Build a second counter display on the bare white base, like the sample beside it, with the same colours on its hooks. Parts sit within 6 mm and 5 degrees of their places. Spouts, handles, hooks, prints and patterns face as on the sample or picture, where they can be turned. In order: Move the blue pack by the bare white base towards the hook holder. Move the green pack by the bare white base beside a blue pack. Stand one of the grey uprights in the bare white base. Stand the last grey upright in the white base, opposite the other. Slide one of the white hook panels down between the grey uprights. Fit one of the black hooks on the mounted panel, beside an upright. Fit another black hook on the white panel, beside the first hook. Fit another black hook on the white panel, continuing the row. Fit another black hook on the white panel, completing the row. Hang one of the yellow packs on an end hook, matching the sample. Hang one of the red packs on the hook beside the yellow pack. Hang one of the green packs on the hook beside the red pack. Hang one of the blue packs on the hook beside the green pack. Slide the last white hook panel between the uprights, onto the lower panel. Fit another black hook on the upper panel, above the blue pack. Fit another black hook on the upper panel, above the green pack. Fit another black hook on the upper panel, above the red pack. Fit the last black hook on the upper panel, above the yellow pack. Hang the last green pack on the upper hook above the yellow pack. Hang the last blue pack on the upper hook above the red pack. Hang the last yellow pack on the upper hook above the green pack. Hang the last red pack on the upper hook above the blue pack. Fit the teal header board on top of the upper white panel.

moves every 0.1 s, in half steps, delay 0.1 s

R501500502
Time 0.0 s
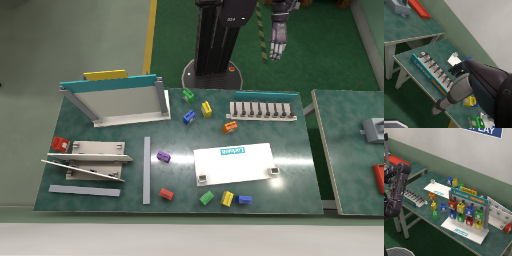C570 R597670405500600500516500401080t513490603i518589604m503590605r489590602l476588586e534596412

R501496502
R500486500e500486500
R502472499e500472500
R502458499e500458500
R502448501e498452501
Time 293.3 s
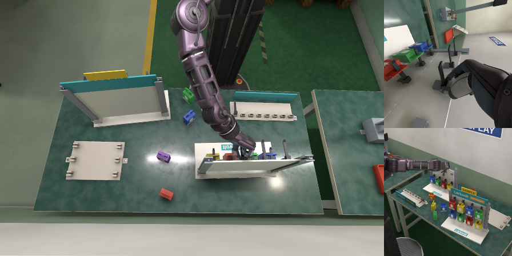C570 R550665283507575434600493503003t514529604i515552605m506538553r491536547l482535543e502599363

Rt500499500i499501500
Rt499497500i499503500
Rt500495500i500504500
Rt500492500i499506500m500499503r500499503l500500502
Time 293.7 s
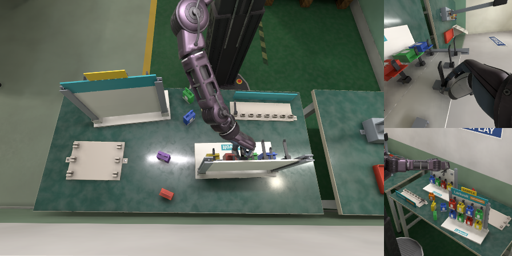C570 R549666283507575434600493503006t514527604i515554605m506538553r491536547l482535543e502600363

Rt499492500i498505500m500500505l500499503
Ri498501500r500498506l500498505
Rm499500505
R500484515t498499500i499499500m499499504r500500503l500500503
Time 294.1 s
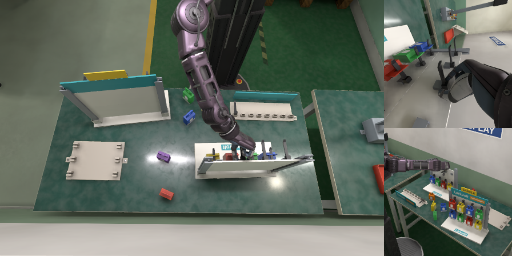C570 R550666283507575434600493503016t514520604i513558605m506538558r491534552l482533547e503600363

R498468532t499503500i500498500m500499504r500500503l501500503
R498460556498500501500t500508499i500494499m500500501r500500501l501500501
R500466581t500501500i499500500m500500502r500500502l501500501
R503492600499502502500r500500501
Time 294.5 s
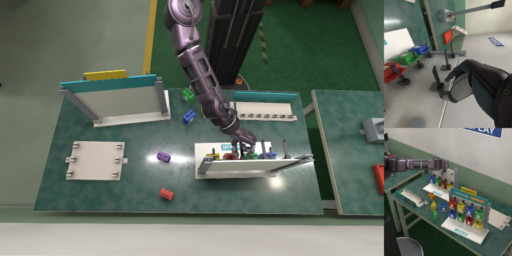C570 R549660290507574434600493502010t513523604i513555605m505537561r491534554l482533550e493592367

R507522608
R514550608i500501500
R519566603501500502500
R520574594499500504500e488552526
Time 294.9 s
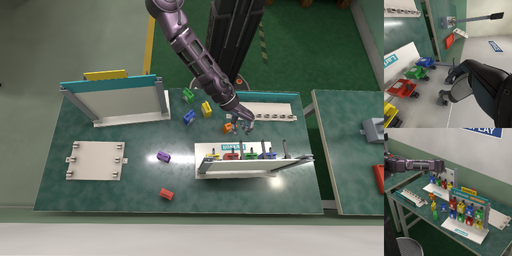C570 R551666311505574433600494501013t512521604i513558605m505536563r492534555l482533550e484595374

R519582590499502504500e494558526
R521584590e503566526
R523584587499502502500
R525586587
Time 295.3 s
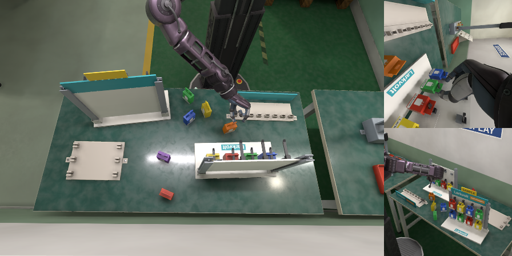C570 R554681328502574433600497500013t512521604i513557605m505536563r492534555l482533550e485607379

R524586585499502502500
R524586585499502504500
R526586584
R528582582e531566531
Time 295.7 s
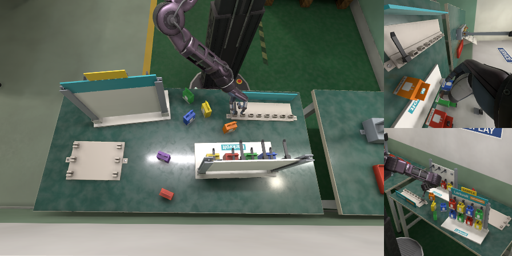C570 R559698344500573432600499499013t512521604i513557605m505536563r492534555l482533550e489621385

R526576576499500502500e533560531
R521562563e530548527
R516546545e523536523
R508526525
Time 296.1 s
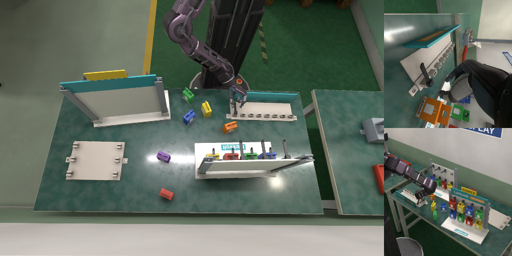C570 R563712358499573431600500499013t512521604i513557605m505536563r492534555l482533550e495631390

R505512511
hold
hold
hold
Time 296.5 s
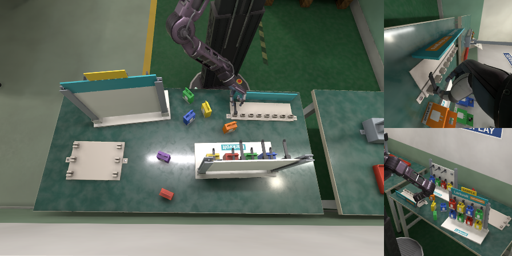C570 R564715360499573432600500499013t512521604i513557605m505536563r492534555l482533550e495633391

hold
hold
R501500498
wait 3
R500514485i500501500
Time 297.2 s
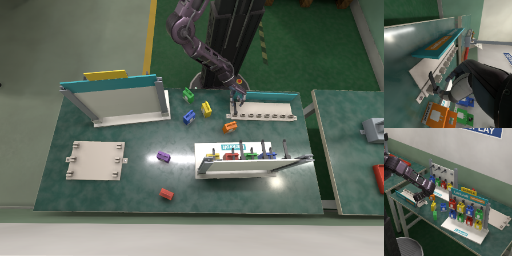C570 R564715360499573432600500499013t512521604i513557605m505536563r492534555l482533550e495633391

R499530471502500499500
R499536465
R501532471
R502518483
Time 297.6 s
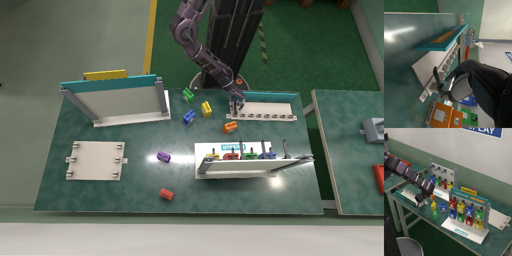C570 R563720354499573432600500499014t512521604i513558605m505537563r492534555l482533550e499635391

hold
hold
hold
Rt500504500i500495500
hold
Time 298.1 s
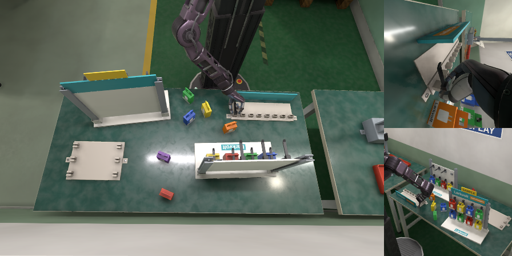C570 R563722353499574432600500499013t512521604i513558605m505537563r492534555l482533550e500636391

Rt500504500
Rt500504500i500495500
Ri500495500
Rt500503500i500495500
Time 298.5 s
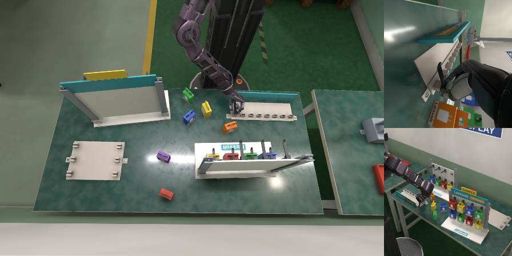C570 R563722353499574432600500499006t513525604i513553606m505536563r492534555l482533550e500636391

Ri500496499
Rt501512496i502488495m500500498r500500498l500500499
Rt502520492i504480491m500500497l500500498
Rt502523491i504478490r500500497
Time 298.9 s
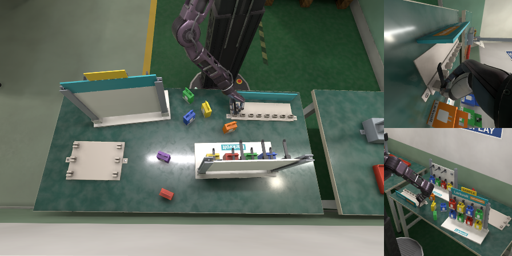C570 R564722353499574432600500499004t513527604i513550605m505537562r492534554l482533549e500636391

R501488502i504478490m500500497l501500498
R501470502m500500497r500500498l501500498
R499450496r500500498
R495436487m500500497r500500498l500500498
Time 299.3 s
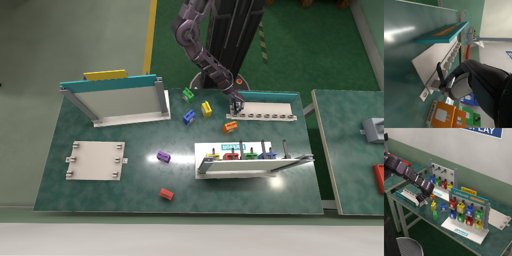C570 R563718353499574432600500499003t513528604i514550605m505537558r492534552l483533547e497633390

R489432474e466450472
R481434459t504522491m500500497r500500498l500500498e468448471
R475438444e470446473
R472444441502498499500e472448478
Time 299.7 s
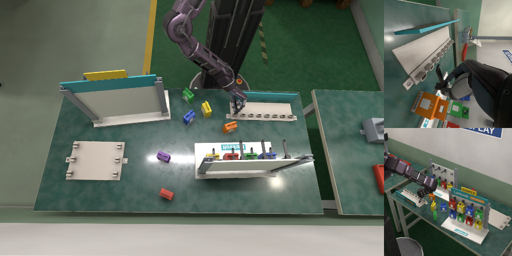C570 R560705347499574432600500499003t511528604i514550605m505537555r492534550l482533545e491623385

R472444439t505522491m500501498r500501498l500501499e474450480
R472446439502498499500e477452483
R472446439e481454484
R471446437
